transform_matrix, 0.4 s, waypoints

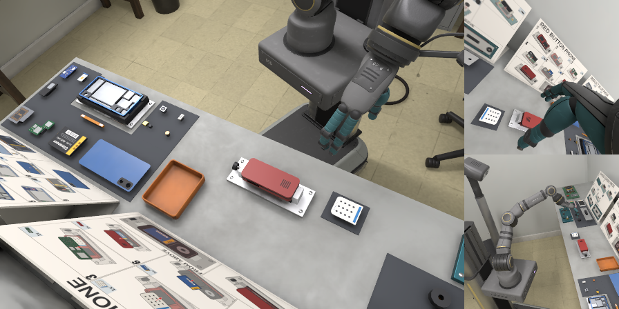R 395 395 211, 0 0 -100, 100 1 0, 81, tips 13 -8 104, 18 86 105, 3 87 105. Base. Camera 696 548 626, -28 -48 -83, -79 61 -9
matrix: -0.007 1.000 0.001 0.395 1.000 0.007 -0.002 0.395 -0.002 0.001 -1.000 0.211; gripper: 0.081; thumb: 0.013 -0.008 0.104; index: 0.018 0.086 0.105; middle: 0.003 0.087 0.105
base: 0.000 0.000 0.000

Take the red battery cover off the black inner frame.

matrix: -0.129 0.992 0.002 0.428 0.992 0.129 -0.003 0.359 -0.004 0.002 -1.000 0.146; gripper: 0.060; thumb: 0.013 0.006 0.105; index: 0.018 0.074 0.106; middle: 0.003 0.076 0.105
